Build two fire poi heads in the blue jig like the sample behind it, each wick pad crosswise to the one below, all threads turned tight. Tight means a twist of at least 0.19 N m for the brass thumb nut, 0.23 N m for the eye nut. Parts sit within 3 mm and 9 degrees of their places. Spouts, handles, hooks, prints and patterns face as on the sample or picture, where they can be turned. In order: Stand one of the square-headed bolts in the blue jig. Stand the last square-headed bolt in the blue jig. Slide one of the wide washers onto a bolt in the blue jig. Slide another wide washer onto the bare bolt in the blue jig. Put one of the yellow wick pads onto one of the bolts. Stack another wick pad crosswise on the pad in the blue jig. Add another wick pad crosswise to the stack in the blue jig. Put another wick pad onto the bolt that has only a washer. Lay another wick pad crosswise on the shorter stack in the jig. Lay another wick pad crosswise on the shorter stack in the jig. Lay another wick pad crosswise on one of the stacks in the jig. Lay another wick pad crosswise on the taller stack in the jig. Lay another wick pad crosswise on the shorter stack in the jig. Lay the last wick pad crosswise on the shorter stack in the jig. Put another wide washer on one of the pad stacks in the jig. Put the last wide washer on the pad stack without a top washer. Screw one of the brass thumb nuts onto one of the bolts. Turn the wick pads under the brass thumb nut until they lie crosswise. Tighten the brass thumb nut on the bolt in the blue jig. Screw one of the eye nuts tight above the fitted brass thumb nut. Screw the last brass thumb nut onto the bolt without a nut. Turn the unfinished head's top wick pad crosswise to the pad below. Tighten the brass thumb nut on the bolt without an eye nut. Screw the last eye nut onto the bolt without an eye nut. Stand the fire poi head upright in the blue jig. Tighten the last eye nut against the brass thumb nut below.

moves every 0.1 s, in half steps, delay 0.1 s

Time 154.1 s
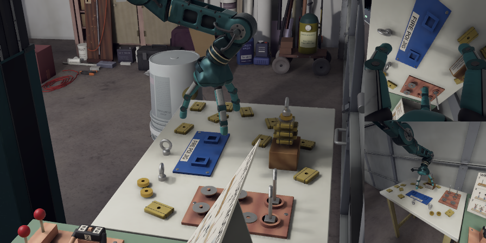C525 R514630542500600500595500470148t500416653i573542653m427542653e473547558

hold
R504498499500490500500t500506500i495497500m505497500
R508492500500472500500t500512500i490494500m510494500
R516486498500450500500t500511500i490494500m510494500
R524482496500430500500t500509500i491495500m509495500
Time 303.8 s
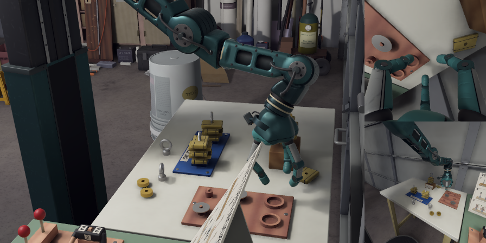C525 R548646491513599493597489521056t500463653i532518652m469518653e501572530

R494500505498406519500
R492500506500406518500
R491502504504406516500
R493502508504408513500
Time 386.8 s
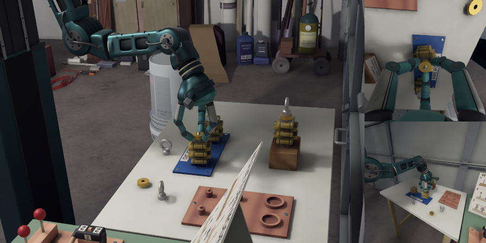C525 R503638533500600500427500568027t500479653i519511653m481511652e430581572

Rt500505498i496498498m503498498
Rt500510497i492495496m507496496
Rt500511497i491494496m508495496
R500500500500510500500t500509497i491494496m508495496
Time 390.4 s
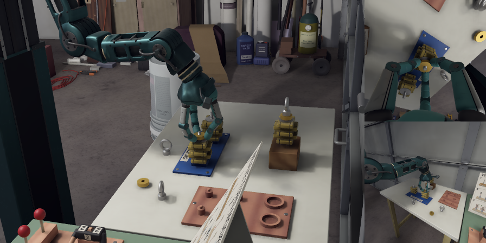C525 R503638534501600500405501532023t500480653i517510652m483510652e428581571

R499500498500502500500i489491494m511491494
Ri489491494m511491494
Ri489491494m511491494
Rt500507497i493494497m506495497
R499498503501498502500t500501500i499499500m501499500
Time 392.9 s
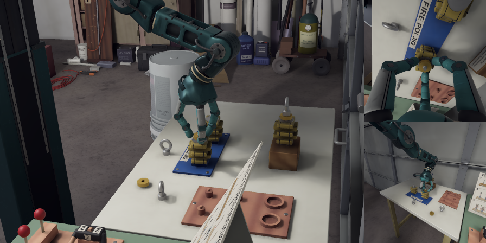C525 R503638533501600500595499470034t500475653i522513652m478513652e466552554

R498500501498386501500
R498502501500384500500
R498502501500384500500
R498500501498386501500
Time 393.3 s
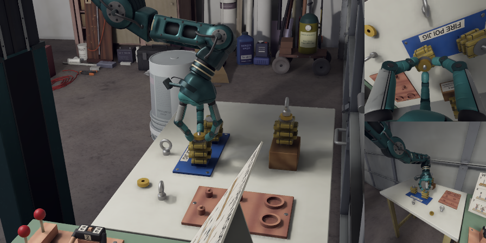C525 R504638533501600501580499560034t500475653i522513652m478513652e455567566

R498500501498386501500
R498500501500386500500
R498500501500384500500
R498500501500384500500
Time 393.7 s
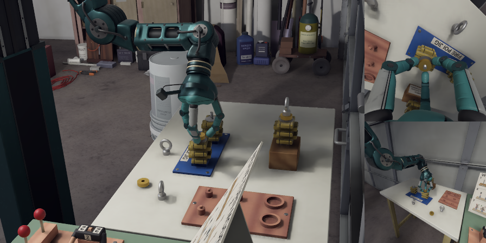C525 R503638533500600501519500598034t500475653i522513652m478513652e444575571

R497500499500390500500
R499500498499406498500
R499500498499428498500
R499500498499460498500
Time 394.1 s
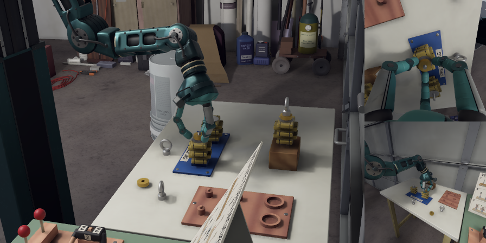C525 R503638534499600500444499583034t500475653i522513652m478513652e432580572

R500500500
hold
hold
Rt500504500i497498500m502499500
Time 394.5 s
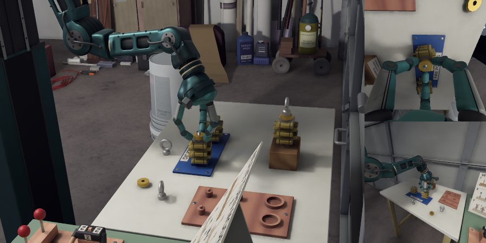C525 R503637533500600500430500572034t500475653i522513652m478513652e430581572

Rt500505500i496498500m503498500
Rt500505500i496498500
Rt500501500i496498500m504498501
Ri500500499
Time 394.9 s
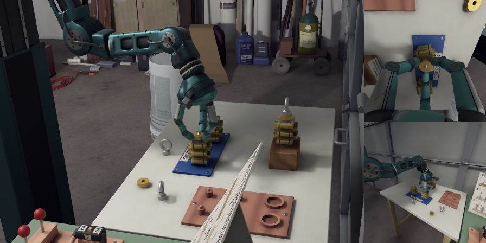C525 R503637533500600500431500572027t500479653i519511653m481511652e430581572

Rm504498500
Rt500505498i495497498m504498498
Rt500509496i490494496m508496495
R500500500500506500500t500510496i489493496m508495495
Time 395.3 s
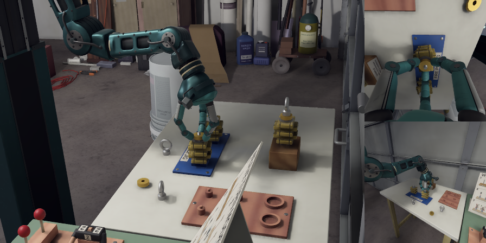C525 R503638533500600500431500572026t500479653i519511652m483510653e430581572

R500500500501530502500
R500500500501558502500m509495496
R500500500500584500500
R501500502500602500500i490494495m510494495
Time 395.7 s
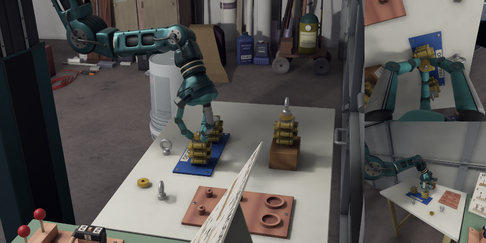C525 R503638533500600501462499593024t500480652i518510652m483510652e435579572

R501500502500610500500t500510496i489493494m511493494
R500500500500614500500t500511496i487492494m512493494
R502500499500614500500t500512495i487492493m513492493
R502500499501612502500
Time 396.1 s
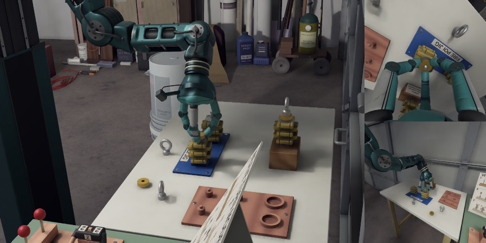C525 R503638533501600500532499595024t500480652i517510652m483510652e444575571

R500500500501612502500t500511495
R500500500501612502500i487492494
R500500500501612502500
R500500500501612502500
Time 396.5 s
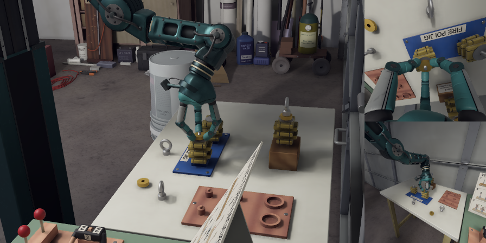C525 R503638533500600501591500541023t500480652i517510652m483510652e458564564

R500500500498612501500
R499500498498612501500
R499500498500612500500
R497500499502612499500
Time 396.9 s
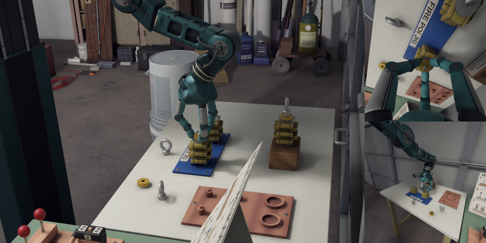C525 R503638533500600500592500461023t500480652i517510652m483510652e467551554

R497500499502612499500
R497500499500612500500
R498500501500612500500
R498500501500612500500
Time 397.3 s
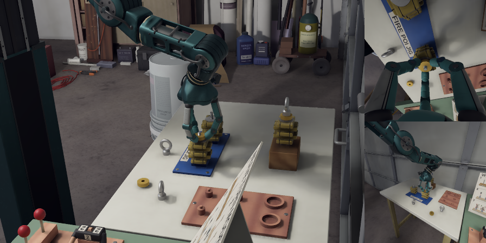C525 R503638533500600500525500403023t500480652i517510652m483510652e455561551

R498500501500612500500
R498500501500612500500
R498500501500612500500
R498500501500612500500
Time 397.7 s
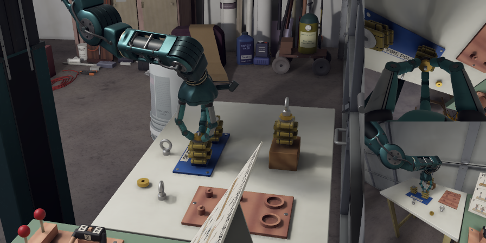C525 R503638533499600500456500410023t500480652i517510652m483510652e444570555

R498500501499612498500
R498500501497612499500
R498500501498612501500
R501500502498608501500
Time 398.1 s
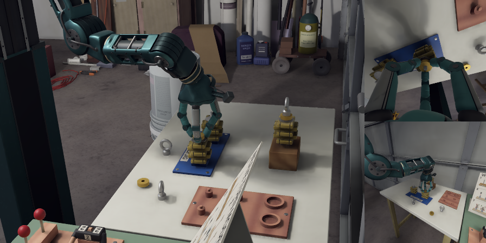C525 R503638533499600501404499471023t500480652i517510652m483510652e433578564

R501500502497592499500
R502500499497570499500
R502500499497538499500
R500500500498514501500
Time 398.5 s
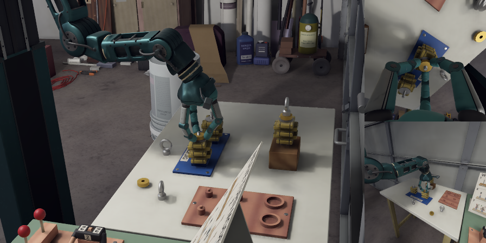C525 R503638533500600501405500530023t500480652i517510652m483510652e429581570

hold
hold
R500500500500498500500t500508497i491494496m510494495
R500500500500496500500t500502499i497498499m503498499
